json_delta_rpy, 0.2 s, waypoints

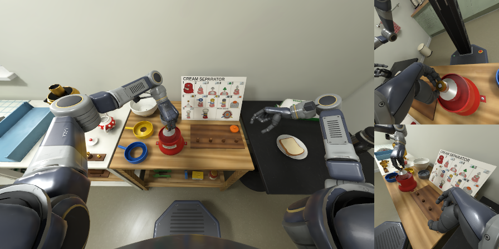R 471 -343 233, -30 49 -82, 85 52 0, 32, tips 15 14 124, 15 79 125, 6 44 74, -10 40 66, -21 39 60. L 508 92 188, 0 -1 -100, 81 59 0, 12, tips 6 -34 122, 24 -64 125, 6 -58 124, -10 -44 56, -22 -42 51. Base. Head 0 52. Camera 111 -3 712, 61 0 -79, 0 -100 0

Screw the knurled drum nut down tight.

{"right": {"position": {"x": -0.2, "y": 0.1, "z": 0.1}, "grip": 0.33, "thumb": {"thumb_x": 0.0, "thumb_y": 0.1, "thumb_z": 0.0}, "middle": {"middle_x": 0.0, "middle_y": 0.0, "middle_z": 0.1}, "ring": {"ring_x": 0.0, "ring_y": 0.1, "ring_z": -1.1}, "little": {"little_x": 0.4, "little_y": 0.5, "little_z": -0.3}}, "left": {"position": {"x": -0.7, "y": 1.1, "z": 0.4}, "rotation": {"roll": 0.7, "pitch": 0.0, "yaw": 0.0}, "grip": 0.00, "thumb": {"thumb_x": 12.2, "thumb_y": -17.2, "thumb_z": -5.2}, "index": {"index_x": -2.5, "index_y": 15.1, "index_z": -5.1}, "middle": {"middle_x": -0.1, "middle_y": 2.8, "middle_z": -1.1}, "ring": {"ring_x": -0.1, "ring_y": -0.2, "ring_z": -0.3}, "little": {"little_x": 0.4, "little_y": 0.0, "little_z": 0.0}}, "base": {"forward": 0.0, "left": 0.5, "turn_left": 0.0}, "head": {"pan": 0.2, "tilt": 0.0}}
